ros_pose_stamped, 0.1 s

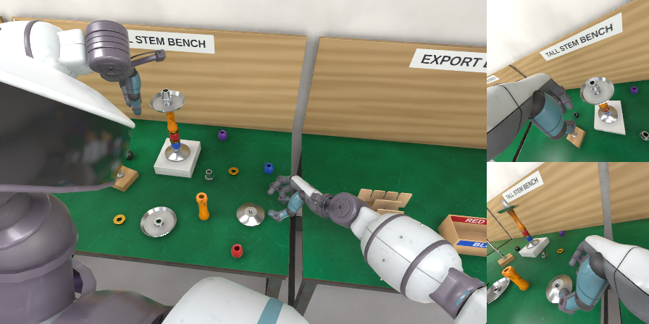R 624 -75 76, -28 71 -64, 93 36 -1, 38, tips 22 18 143, 23 98 144, 9 54 93. L 609 336 329, 1 -1 -100, -68 -73 0, 25, tips 22 -35 152, 33 -80 154, 9 -80 153. Base. Camera 56 -215 865, 64 26 -73, 39 -92 1
right_pose: {position: {x: 0.6245, y: -0.0748, z: 0.0760}, orientation: {x: -0.513, y: -0.747, z: -0.236, w: 0.352}}
right_gripper: {position: 0.0377}
right_thumb: {thumb_x: 0.0224, thumb_y: 0.0181, thumb_z: 0.1430}
right_index: {index_x: 0.0228, index_y: 0.0979, index_z: 0.1438}
right_middle: {middle_x: 0.0087, middle_y: 0.0544, middle_z: 0.0932}
left_pose: {position: {x: 0.6094, y: 0.3358, z: 0.3291}, orientation: {x: 0.931, y: -0.365, z: 0.007, w: 0.001}}
left_gripper: {position: 0.0249}
left_thumb: {thumb_x: 0.0216, thumb_y: -0.0350, thumb_z: 0.1520}
left_index: {index_x: 0.0330, index_y: -0.0801, index_z: 0.1540}
left_middle: {middle_x: 0.0093, middle_y: -0.0805, middle_z: 0.1533}
base: {forward: 0.0000, left: 0.0000, turn_left: 0.000}

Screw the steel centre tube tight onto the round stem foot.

right_pose: {position: {x: 0.6239, y: -0.0746, z: 0.0753}, orientation: {x: -0.513, y: -0.746, z: -0.235, w: 0.352}}
right_thumb: {thumb_x: 0.0224, thumb_y: 0.0180, thumb_z: 0.1429}
right_index: {index_x: 0.0228, index_y: 0.0982, index_z: 0.1439}
right_middle: {middle_x: 0.0087, middle_y: 0.0543, middle_z: 0.0936}
left_pose: {position: {x: 0.5863, y: 0.3808, z: 0.3111}, orientation: {x: 0.946, y: -0.324, z: 0.003, w: 0.003}}
left_gripper: {position: 0.0301}
left_thumb: {thumb_x: 0.0213, thumb_y: -0.0325, thumb_z: 0.1525}
left_index: {index_x: 0.0335, index_y: -0.0832, index_z: 0.1546}
left_middle: {middle_x: 0.0093, middle_y: -0.0835, middle_z: 0.1543}
base: {forward: -0.0001, left: 0.0000, turn_left: 0.000}
